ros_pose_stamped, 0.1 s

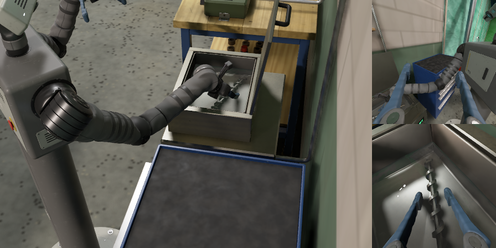R 751 -46 789, 60 20 -77, 31 -95 0, 56. L 356 135 1252, -11 -99 -8, -98 12 -17, 124. Camera -195 -1197 2056, 39 61 -69, 82 -57 -4
right_pose: {position: {x: 0.7512, y: -0.0460, z: 0.7893}, orientation: {x: -0.930, y: -0.148, z: -0.332, w: 0.054}}
right_gripper: {position: 0.0564}
left_pose: {position: {x: 0.3555, y: 0.1354, z: 1.2523}, orientation: {x: 0.440, y: -0.588, z: 0.495, w: 0.464}}
left_gripper: {position: 0.1240}

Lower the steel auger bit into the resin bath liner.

right_pose: {position: {x: 0.7512, y: -0.0460, z: 0.7963}, orientation: {x: -0.930, y: -0.148, z: -0.332, w: 0.054}}
